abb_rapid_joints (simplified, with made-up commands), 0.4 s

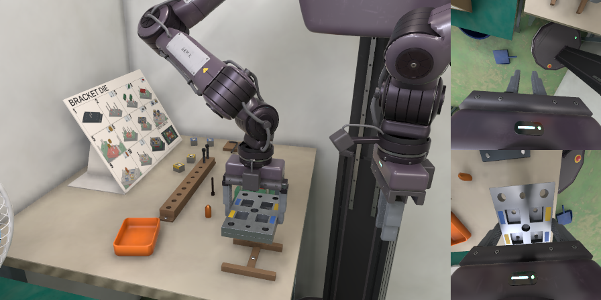R joints 40 41 -86 109 -70 -44 -53, 279 -120 99, 0 0 -100, -38 92 0, 100. L joints 87 38 -124 124 -60 -22 112, 300 140 186, 0 0 -100, -86 -50 0, 24. Torso joints 908. Camera 841 251 531, -72 -57 -39, -62 79 -1
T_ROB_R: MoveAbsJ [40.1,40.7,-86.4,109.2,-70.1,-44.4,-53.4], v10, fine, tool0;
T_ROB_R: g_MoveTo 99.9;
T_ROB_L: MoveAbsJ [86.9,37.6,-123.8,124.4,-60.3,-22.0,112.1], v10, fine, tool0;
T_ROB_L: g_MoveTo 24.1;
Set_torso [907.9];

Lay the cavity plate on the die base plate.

T_ROB_R: MoveAbsJ [35.9,54.7,-90.8,124.9,-63.7,-50.2,-54.7], v300, fine, tool0;
T_ROB_R: g_MoveTo 90.0;
T_ROB_L: MoveAbsJ [86.7,37.6,-124.0,124.2,-60.1,-22.1,111.8], v10, fine, tool0;
Set_torso [908.9];
